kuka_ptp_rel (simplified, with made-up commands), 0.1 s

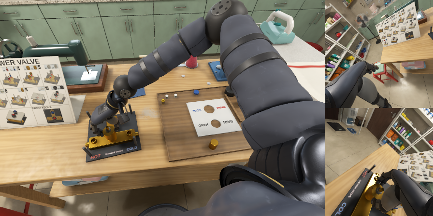R joints 105 25 -129 103 103 -19 -8, 488 -10 87, 0 0 -100, 28 96 0, 38, tips 15 19 124, 24 72 125, 6 72 125, -10 43 56, -22 41 51. L joints -36 62 85 133 85 -105 23, 291 466 314, 0 0 -100, -98 -18 0, 96, tips 15 12 123, 21 -106 124, 4 -106 125, -13 -107 122, -28 -104 102. Torso joints 646. Base. Head -30 50. Camera 117 -39 593, 56 -32 -77, -50 -87 0

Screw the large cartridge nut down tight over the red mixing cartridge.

R: PTP_REL {A1 2.02, A2 -1.73, A3 -3.02, A4 0.91, A5 -7.64, A6 2.70, A7 11.66}
R: GRIP(23.1)
L: PTP_REL {A1 -0.04, A2 -0.05, A3 -0.10, A4 0.12, A5 -0.08, A6 0.09, A7 0.06}
SET_torso({t1 0.8})
